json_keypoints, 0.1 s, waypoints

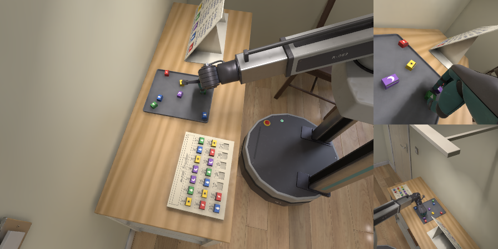R 622 139 40, -1 0 -100, 24 -97 0, 10, tips 15 27 121, 15 68 123, 6 36 87, -9 31 78, -18 32 70. Base. Camera 496 779 855, 14 -47 -87, -95 -31 1
{"arm": {"points": [622.5, 139.2, 159.7, 618.2, 153.4, 39.7, 625.5, 124.4, 39.7], "thumb": [14.6, 27.3, 121.5], "index": [15.0, 68.0, 122.6], "middle": [6.4, 36.5, 86.8], "ring": [-8.5, 31.3, 78.4], "little": [-18.4, 32.0, 70.3]}, "base": [0.0, 0.0, 0.000]}

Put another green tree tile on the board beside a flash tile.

{"arm": {"points": [622.9, 139.7, 152.6, 618.8, 153.9, 32.6, 626.5, 124.9, 32.7], "thumb": [14.5, 27.0, 121.5], "index": [14.6, 68.4, 122.6], "middle": [6.3, 36.4, 86.8], "ring": [-8.6, 31.3, 78.3], "little": [-18.0, 32.1, 70.6]}, "base": [-0.5, 0.1, 0.000]}
